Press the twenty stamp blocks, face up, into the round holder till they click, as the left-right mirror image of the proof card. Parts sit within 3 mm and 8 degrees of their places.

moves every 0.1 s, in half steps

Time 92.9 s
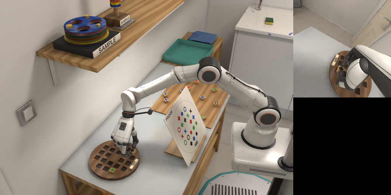C537 R474787513517598502452510413009t525543655i525584657m509562597r486558586l470557578e566672531

R500514486
hold
hold
hold
hold
hold
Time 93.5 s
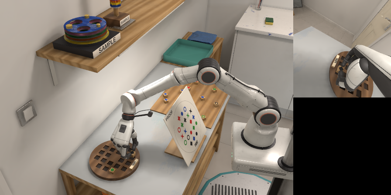C537 R474788512517599502452510413009t525543655i525584657m509562597r486558586l470557578e565673530

hold
hold
R503500502
hold
R503498502
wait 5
R499504502
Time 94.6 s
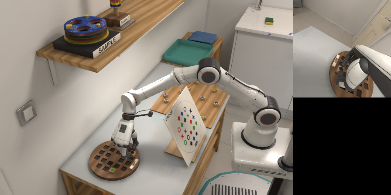C537 R474789512517599502452510413009t525543655i525584657m509562597r486558586l470557578e565673530

R498512503499502502500
R498516503
R499514502
R500510500
R502506501501500503500
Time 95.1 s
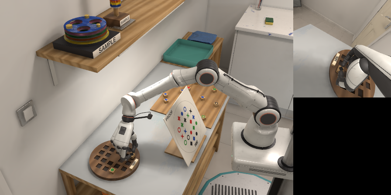C537 R473793513516599501451509413009t525543655i525584657m509562597r486558586l470557578e564675531

R500508500
R498508499499500502500
R503508499495500511500
R511506502493500522500
R511502502496500517500
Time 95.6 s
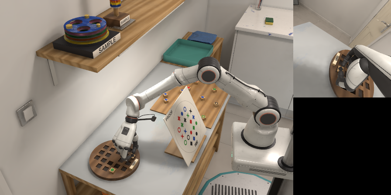C537 R473795513506600498450502413009t525543654i525584657m509562597r486558586l470557578e566673532

hold
hold
R502500501
hold
hold
R502490501
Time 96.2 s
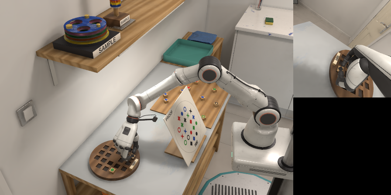C537 R473795513505600498451501413009t525543654i525584657m509562597r486558586l470557578e567672532

R502480501
R502472501
R502472501
R502478501
R502486501
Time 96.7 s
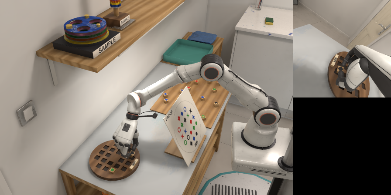C537 R473789513505600498450501413009t525543655i525584657m509562597r486558586l470557578e568669531

R503492499
hold
hold
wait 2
R506492516
R513486535498500499500
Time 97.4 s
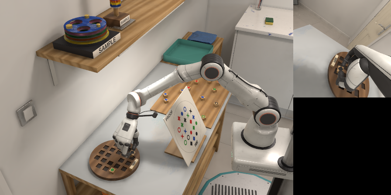C537 R474788514505600499451501413009t525543655i525584657m509562597r486558586l470557578e569668532

R518480561498500496500
R520478587497500493500
R525476609497500493500
R531480622497500493500
R541482629498500492500
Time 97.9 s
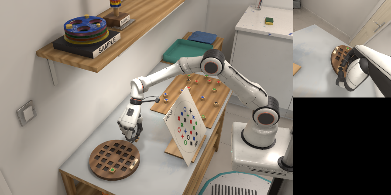C537 R480782538509600496451501413009t525543655i525584657m509562597r486558586l470557578e572668543

R550486625497500491500
R561488620498500492500
R569492614499500490500
R580494609499500490500
R587496601498500492500
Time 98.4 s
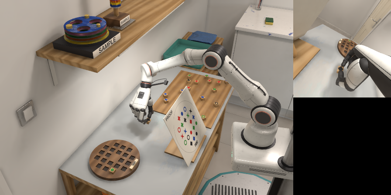C537 R497780570515599493450501413009t525543655i525584657m509562597r486558586l470557578e578669557

R594496594498500492500
R602498589498500489500
R605500580498500489500
R611502574499500490500
R616504570498498492500
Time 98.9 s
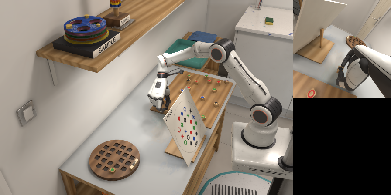C537 R525779594521597491450502413009t525543655i525584657m509562597r486558586l470557578e589667568

R617506562498498492500
R621508556499500490500
R621508549499500490500
R621514545498498492500
R618516538498498492500
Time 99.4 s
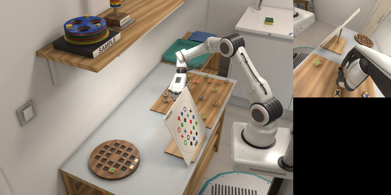C537 R554782608525596489450503413009t525543655i525584657m509562597r486558586l470557578e601664575

R602518530
R586522522500500493500
R562526514
R540528509
R519528503499498497500
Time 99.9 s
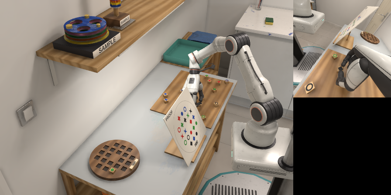C537 R578788615528595488450504413009t525543655i525584657m509562597r486558586l470557578e608665580

R507528500
R501526498
R501522498
R501516498
R501510498
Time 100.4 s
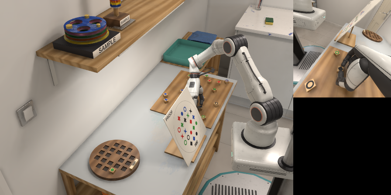C537 R578795615530595487451504413009t525543655i525584657m509562597r486558586l470557578e607669583

hold
hold
hold
R501500498
hold
